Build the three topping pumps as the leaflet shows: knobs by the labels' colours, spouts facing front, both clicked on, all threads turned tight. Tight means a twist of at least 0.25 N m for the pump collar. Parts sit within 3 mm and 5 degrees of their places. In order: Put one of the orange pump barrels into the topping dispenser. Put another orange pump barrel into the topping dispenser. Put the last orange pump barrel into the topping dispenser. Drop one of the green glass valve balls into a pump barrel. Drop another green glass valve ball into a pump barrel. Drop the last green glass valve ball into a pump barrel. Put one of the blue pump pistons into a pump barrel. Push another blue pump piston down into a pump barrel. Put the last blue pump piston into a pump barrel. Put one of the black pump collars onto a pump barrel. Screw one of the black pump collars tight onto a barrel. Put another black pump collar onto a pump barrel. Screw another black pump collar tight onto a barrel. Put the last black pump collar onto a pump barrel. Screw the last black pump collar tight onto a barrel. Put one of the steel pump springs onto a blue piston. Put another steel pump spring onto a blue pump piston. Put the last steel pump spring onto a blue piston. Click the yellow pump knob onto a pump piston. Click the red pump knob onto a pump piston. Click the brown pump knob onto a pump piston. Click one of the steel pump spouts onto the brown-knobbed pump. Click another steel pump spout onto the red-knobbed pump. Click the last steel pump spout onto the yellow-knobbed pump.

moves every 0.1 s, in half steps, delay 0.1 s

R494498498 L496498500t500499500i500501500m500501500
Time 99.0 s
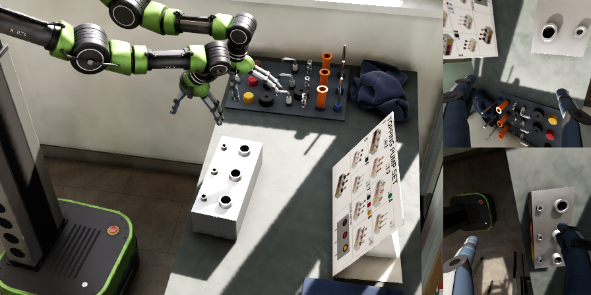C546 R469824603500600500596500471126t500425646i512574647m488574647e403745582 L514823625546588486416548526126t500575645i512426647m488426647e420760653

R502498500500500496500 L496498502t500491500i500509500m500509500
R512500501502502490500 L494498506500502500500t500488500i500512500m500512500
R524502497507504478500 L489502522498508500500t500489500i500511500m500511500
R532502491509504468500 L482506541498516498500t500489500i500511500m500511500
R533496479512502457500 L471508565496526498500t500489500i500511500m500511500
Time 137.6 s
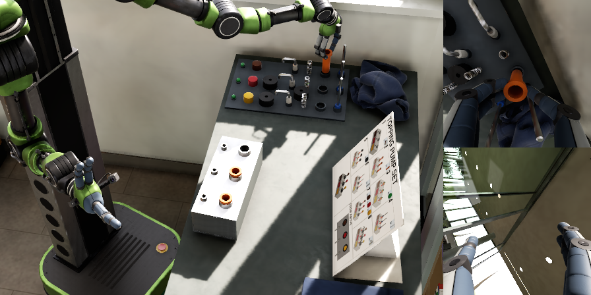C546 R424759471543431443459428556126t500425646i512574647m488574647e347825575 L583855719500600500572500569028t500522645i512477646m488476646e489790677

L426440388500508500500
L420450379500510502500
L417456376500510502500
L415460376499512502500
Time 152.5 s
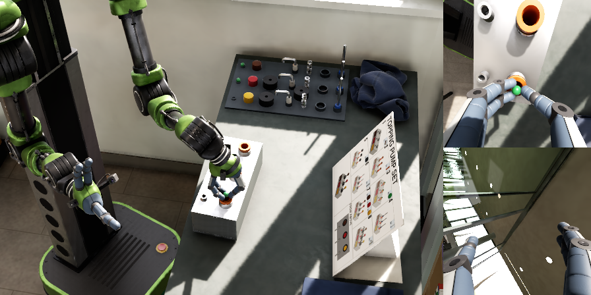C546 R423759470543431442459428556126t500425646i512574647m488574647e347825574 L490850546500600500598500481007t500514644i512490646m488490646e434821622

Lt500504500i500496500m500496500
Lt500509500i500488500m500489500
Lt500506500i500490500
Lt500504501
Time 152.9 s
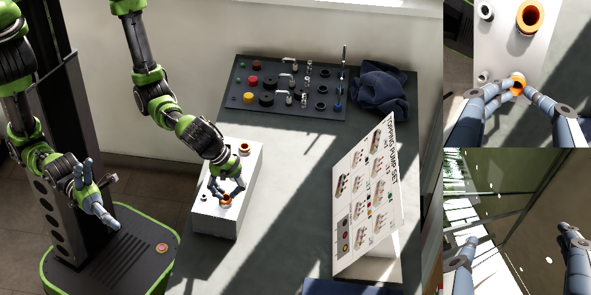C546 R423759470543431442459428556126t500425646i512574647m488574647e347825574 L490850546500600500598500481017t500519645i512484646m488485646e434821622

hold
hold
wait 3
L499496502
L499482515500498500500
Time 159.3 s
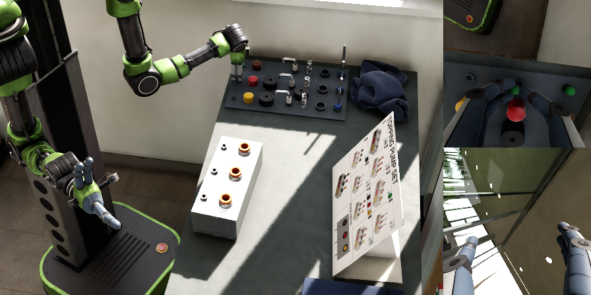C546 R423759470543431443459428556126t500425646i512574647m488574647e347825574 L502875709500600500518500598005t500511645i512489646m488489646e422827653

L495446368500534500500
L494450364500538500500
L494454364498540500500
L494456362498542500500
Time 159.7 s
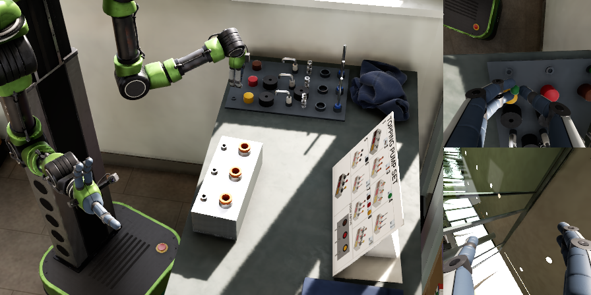C546 R423759470543431442459428556126t500425646i512574647m488574647e347825574 L501866690500600501534499594005t500511645i512489646m488489646e414827649

L496456361498544500500
L495458359498546500500
L495458359498548500500
L495462359498548500500
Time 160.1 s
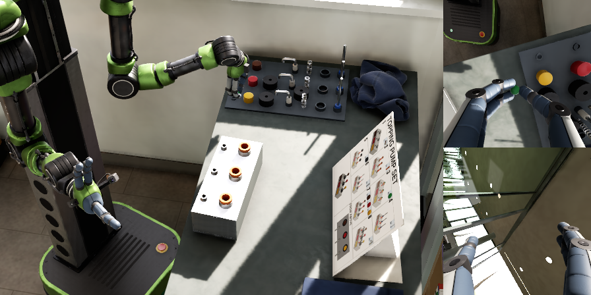C546 R423759470543431443459428556126t500425646i512574647m488574647e347825574 L501859668500600501555499583005t500511645i512489646m488489646e407826651

L495464359498550500500
L495466359498550500500
L495468357498550500500
L495470357498550500500
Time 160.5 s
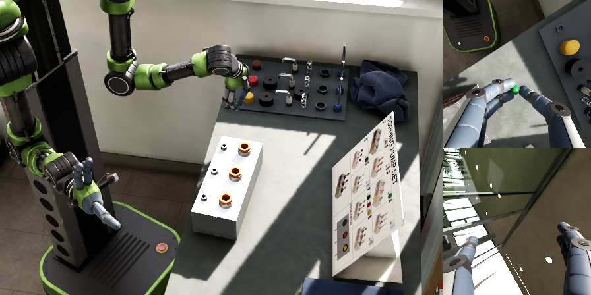C546 R423759470543431442459428556126t500425646i512574647m488574647e347825574 L500854646500600501576499565005t500511645i512489646m488489646e408826654

L494472355498548500500
L496474355498548500500
L496476355498546500500
L496478355498544500500
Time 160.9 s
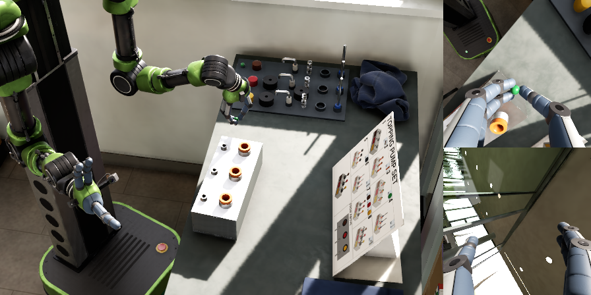C546 R423759470543431442459428556126t500425646i512574647m488574647e347825574 L499849620500600501592499540005t500511645i512489646m488489646e416827653

L496480353496542501500
L494482353498538500500
L494484355498536500500
L495490357498534500500
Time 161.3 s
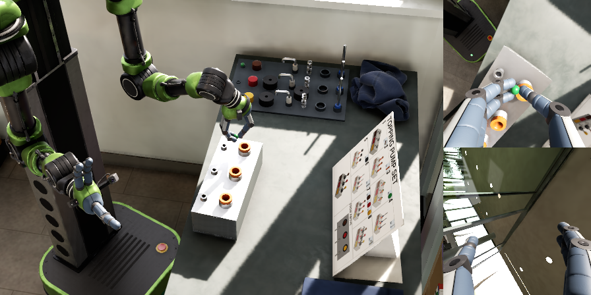C546 R423759470543431442459428556126t500425646i512574647m488574647e347825574 L498846600500600501598500521005t500511645i512489646m488489646e423827648

L494500364498532500500
L494518390498524500500
L496532423498516500500
L498530459
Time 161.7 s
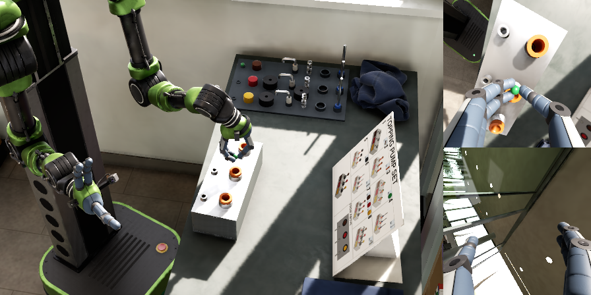C546 R423759470543431442459428556126t500425646i512574647m488574647e347825574 L498846578500600501600500504005t500511645i512489646m488489646e430825638

L498520484
L499508496
hold
hold
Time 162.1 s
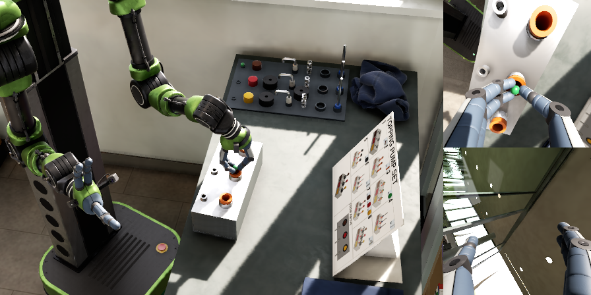C546 R423759470543431443459428556126t500425646i512574647m488574647e347825574 L498850572500600500600500500005t500511645i512489646m488489646e431825636

hold
Lt500496499i500504499m500504499
Lt500499500i500501500m500501500
Lt500501500i500498500m500499500
Lt500503500i500497500m500497500
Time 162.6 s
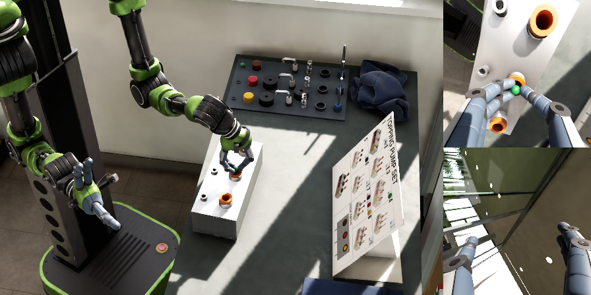C546 R423759470543431443459428556126t500425646i512574647m488574647e347825574 L498850572500600500600500500007t500512646i512488647m488488647e431825636

Lt500504499i500496499m500496499
Lt500509500i500492500m500492500
Lt500509500i500492500m500491500
hold
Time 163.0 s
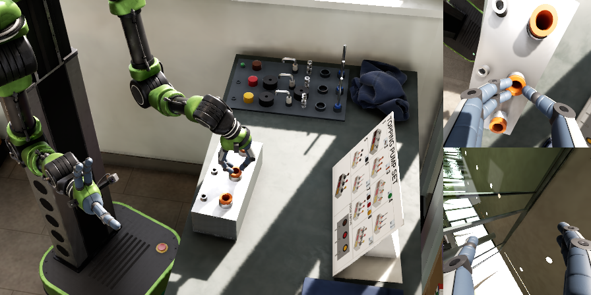C546 R423759470543431443459428556126t500425646i512574647m488574647e347825574 L498850572500600500600500500019t500519645i512482646m488482647e431825636

Lm500497500
hold
Lt500501500
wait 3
L498490509
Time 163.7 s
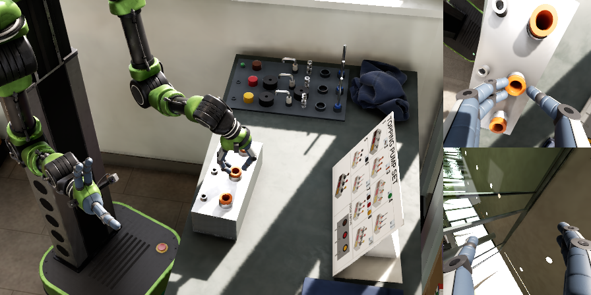C546 R423759470543431443459428556126t500425646i512574647m488574647e347825574 L498850572500600500600500500029t500524645i512478647m488478647e431825636

L499474521500496500500
L500466549500490500500
L499472589500482500500
L500486621500476500500
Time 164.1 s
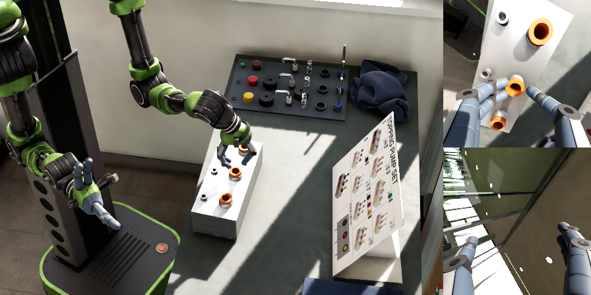C546 R423759470543431443459428556126t500425646i512574647m488574647e347825574 L498846576500600500600500503029t500524645i512478647m488478647e430825637

L499500640500470500500
L500508646500466500500
L499514648500462500500
L500518648502460500500
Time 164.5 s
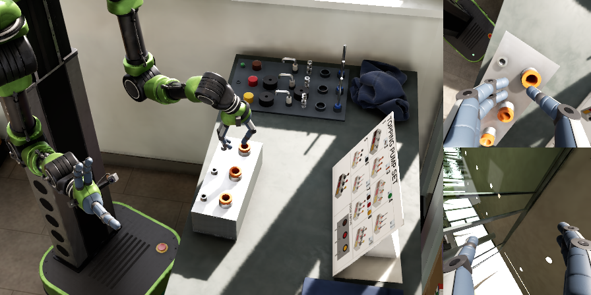C546 R423759470543431443459428556126t500425646i512574647m488574647e347825574 L498846598500600499598500519029t500524645i512478647m488478647e424827646

L500522646502458500500
L500526646502456500500
L498530645502454500500
L498534645502454500500
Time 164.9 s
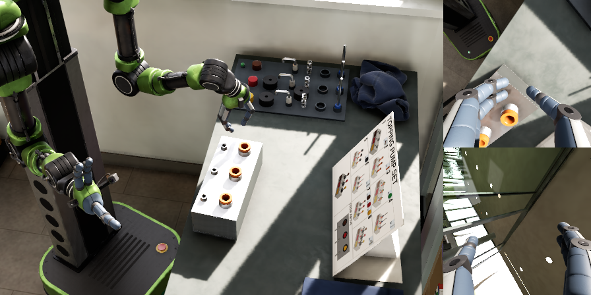C546 R423759470543431443459428556126t500425646i512574647m488574647e347825574 L499850621500600499591501541029t500524645i512478647m488478647e415827654

L498536645502452500500
L500540644502450500500
L499542642502450500500
L499546640502450500500
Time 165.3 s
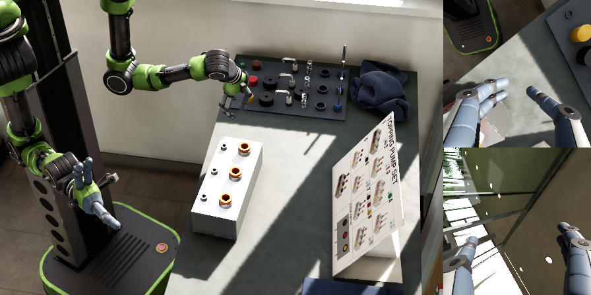C546 R423759470543431443459428556126t500425646i512574647m488574647e347825574 L499856644500600499577501564029t500524645i512478647m488478647e407826655

L498550638502452500500
L499552624502456500500
L499552599502466500500
L501544566502478500500
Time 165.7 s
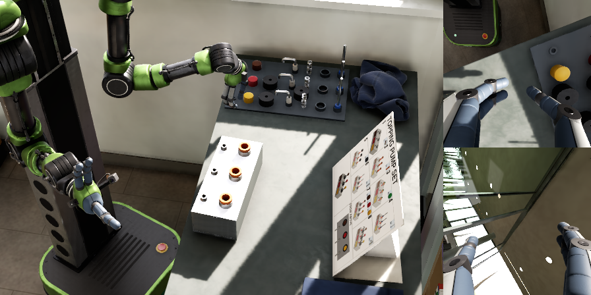C546 R423759470543431443459428556126t500425646i512574647m488574647e347825574 L499864665500600499558501581029t500524645i512478647m488478647e404826651

L501528537502488500500
hold
hold
hold
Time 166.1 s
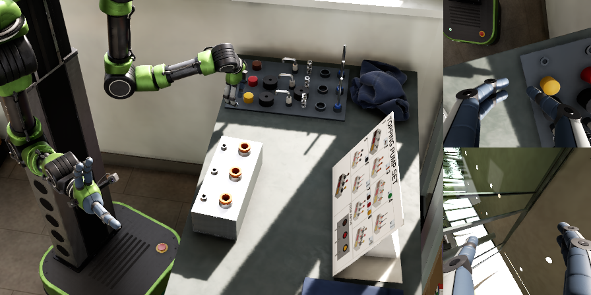C546 R423759470543431443459428556126t500425646i512574647m488574647e347825574 L499868671500600499552501586029t500524645i512478647m488478647e405826650

hold
B500501500
B497506500
L498500500 B492516500
B486528500
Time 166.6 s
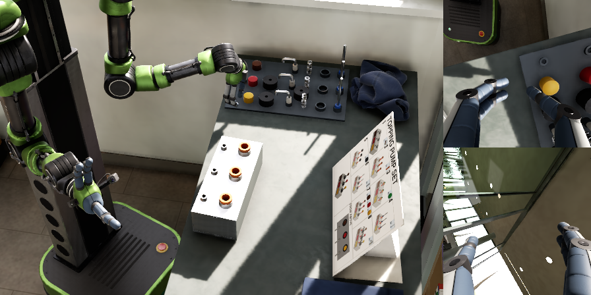C546 R423759470543431442459428556126t500425646i512574647m488574647e347825575 L499868672500600500552500586029t500524645i512478647m488478647e405826651

B481539500
B476547500
B473553500
B472557500
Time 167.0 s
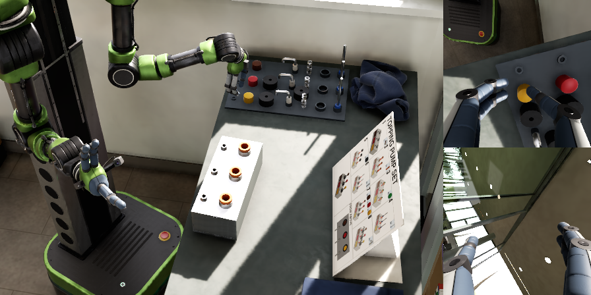C546 R425759488543431443459428556126t500425646i512574647m488574647e349825592 L501868689500600500552500586029t500524645i512478647m488478647e407826668

B471557500
B472555500
B474551500
B478545500
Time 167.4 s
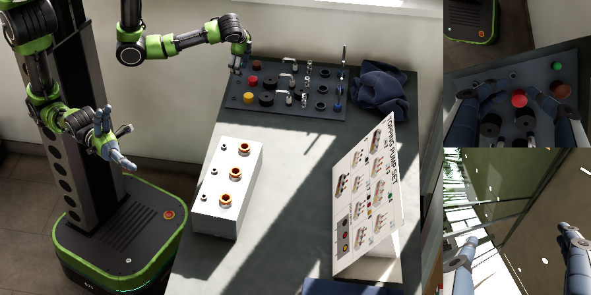C546 R429759516543431443459428556126t500425646i512574647m488574647e352825619 L504869716500600500552500586029t500524645i512478647m488478647e410826695

B482536500
B487526500
B493515500
hold
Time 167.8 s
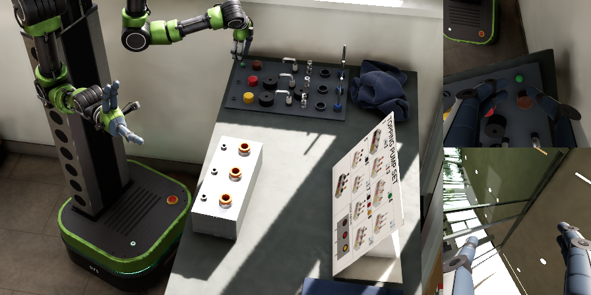C546 R431758535543430443459428556126t500425646i512574647m488574647e355825637 L507869735500600499552501586029t500524645i512478647m488478647e412826713

hold
hold
hold
hold
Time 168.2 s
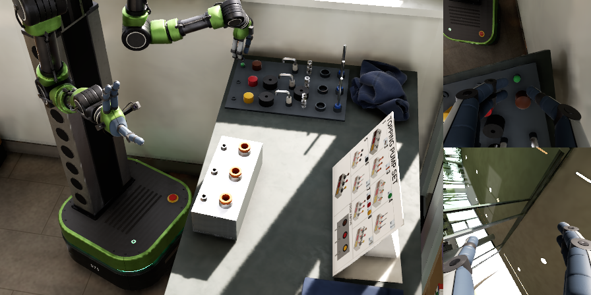C546 R431759533543431442459428556126t500425646i512574647m488574647e355825638 L507868735500600500552500586029t500524645i512478647m488478647e413826714

hold
hold
hold
hold
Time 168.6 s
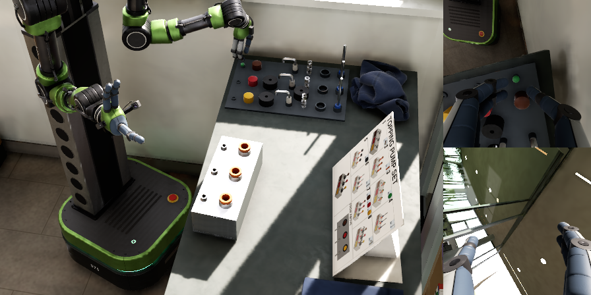C546 R431759535543431443459428556126t500425646i512574647m488574647e355825639 L507869736500600500552500586029t500524645i512478647m488478647e413826714

hold
hold
hold
L499522502t500497500i500503500m500504500
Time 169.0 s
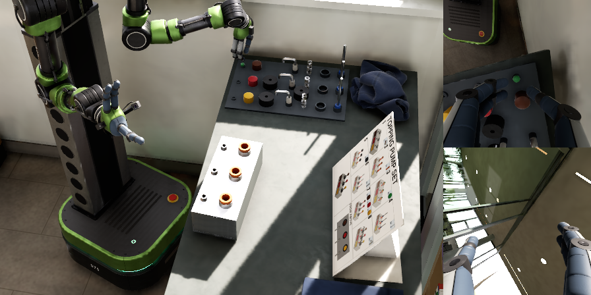C546 R431759534543431443459428556126t500425646i512574647m488574647e355825639 L507869736500600500552500586029t500524645i512478647m488478647e413826714

L497544503t500495500i500505500m500505500
L497560503m500505500
L497562503t500495500i500505500m500505500
L498546500t500496500i500505500m500505500
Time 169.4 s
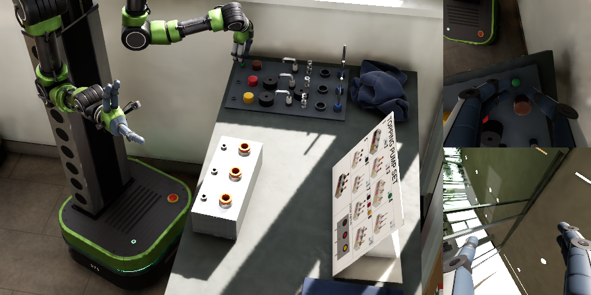C546 R431759535543431443459428556126t500425646i512574647m488574647e355825639 L507874736500600500552500586021t500520645i512481647m488482647e412826714

L498526500t500495500i500505500m500505500
Lt500495500i500505500m500505500
Lt500495500i500505500m500505500
Lt500495500i500505500m500501500
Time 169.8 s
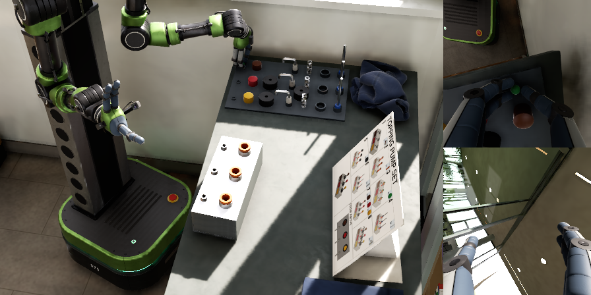C546 R431759535543431443459428556126t500425646i512574647m488574647e355825639 L506880736500600500552500586010t500514645i512487647m488487647e411826714

Lt500499500i500501500m500502500
Lt500496498i500503498m500504498
Lt500493496i500505497m500507497
Lt500493497
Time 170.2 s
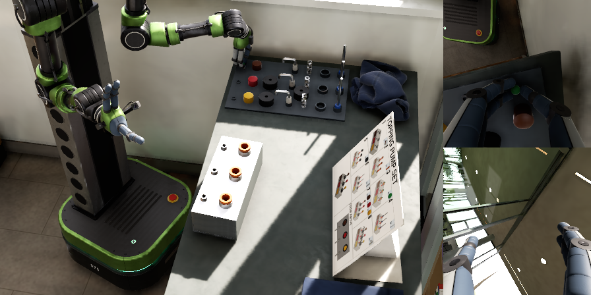C546 R431759535543431443459428556126t500425646i512574647m488574647e355825639 L506880736500600500552500586007t500513645i512489647m488488647e411826714

hold
L500496498i500504499
L499478488500504500500
L499458471500510500500
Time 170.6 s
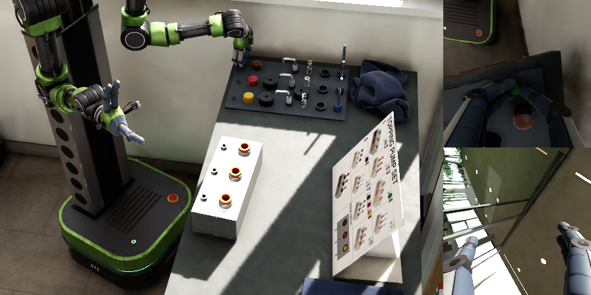C546 R431759535543431443459428556126t500425646i512574647m488574647e355825639 L506880736500600500552500586006t500512645i512490646m488489647e411826714

L497446437500522500500
L498442404500534500500
L497446375500544500500
L498448363500548500500t500493497i500505498m500507497
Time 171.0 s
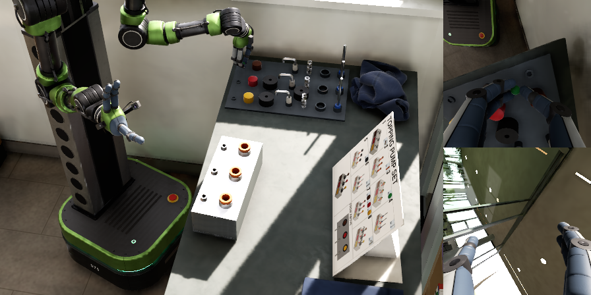C546 R431759535543431443459428556126t500425646i512574647m488574647e355825639 L507872725500600500562500578006t500512645i512490646m488489647e410826716

L497452357498550500500t500492497i500506498m500508497
L498454356498552500500t500491497i500507498m500509497
L496456355498552500500
L498458354498550500500
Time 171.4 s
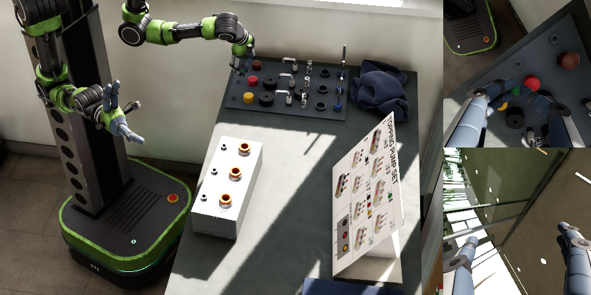C546 R431759535543431443459428556126t500425646i512574647m488574647e355825639 L506864703500600501581499558005t500512645i512490647m488489647e412826720

L498460353498548500500t500491496i500506497
L498462353498546500500
L497464351498544500500
L497466351498542500500
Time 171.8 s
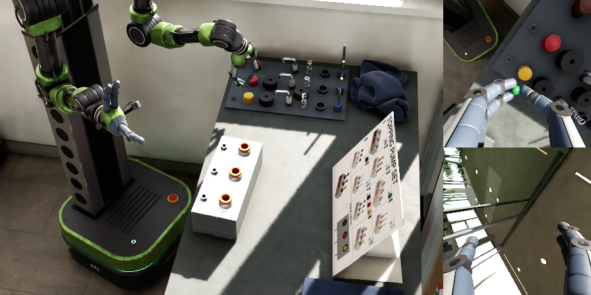C546 R431759534543431442459428556126t500425646i512574647m488574647e355825639 L506858680500600501594499535005t500511645i512490646m488489647e420827720

L497468351498540500500
L497472351498538500500
L497474351498536500500
L497476351498534500500
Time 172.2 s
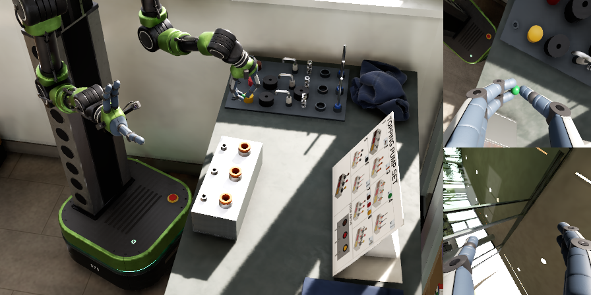C546 R431759534543431442459428556126t500425646i512574647m488574647e355825639 L506853653500600501599500512005t500511645i512490646m488489647e432827709

L497478351498530500500
L497480351498528500500
L497482351498526500500
L497484351498524500500
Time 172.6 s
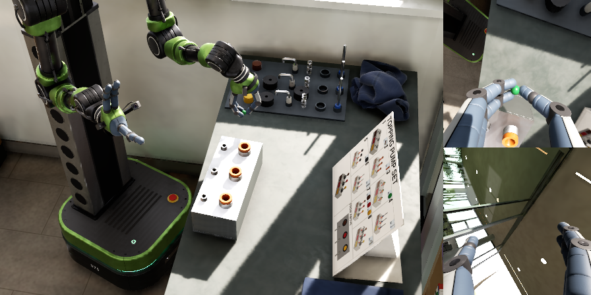C546 R431759534543431442459428556126t500425646i512574647m488574647e355825639 L505850632500600501600500497005t500511645i512490646m488489647e439825699

L497484351498522500500
L498488354498520500500
L497498377498516499500
L498508408498512499500
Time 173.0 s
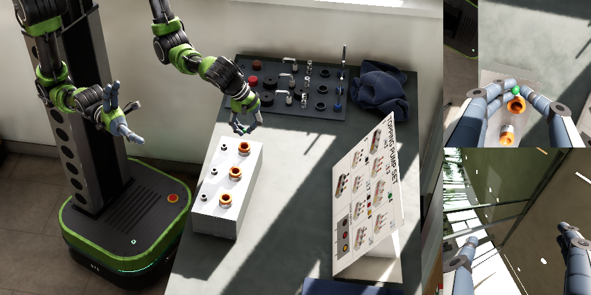C546 R431759534543431442459428556126t500425646i512574647m488574647e355825639 L505848608500600501599500485005t500511645i512490646m488489647e446819683

L497510445
L498506476498504500500
Lt500495498i500504498m500507497
hold
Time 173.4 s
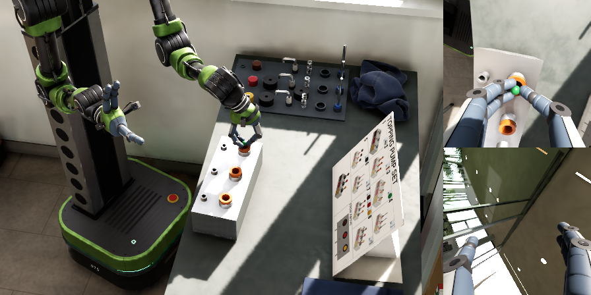C546 R431759534543431442459428556126t500425646i512574647m488574647e355825639 L505850598500600500598500481005t500511645i512490646m488489647e448816675

Li500504499
hold
Lt500495498i500503499m500505498
Lt500498499i500501499m500502499
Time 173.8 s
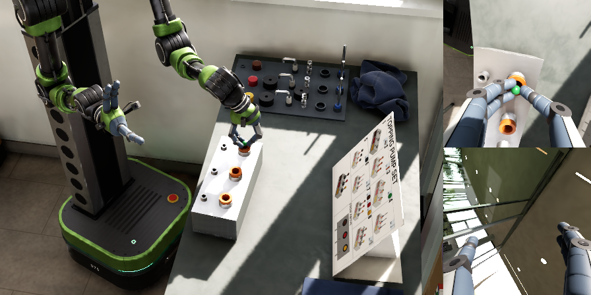C546 R431759534543431442459428556126t500425646i512574647m488574647e355825639 L505850598500600500598500481005t500512645i512490646m488489647e448816675

Lt500501500i500499500m500499500
Lt500502500i500498500m500498500
Lt500503500i500497500m500497500
Lt500504500i500495500m500496500
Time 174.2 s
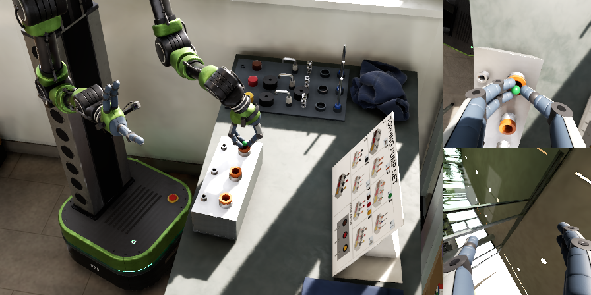C546 R431759534543431442459428556126t500425646i512574647m488574647e355825639 L505850598500600500598500481009t500514645i512488646m488487647e448816675

Lt500512500i500487500m500487500
Lt500512500i500487500m500487500
Li500490500
hold
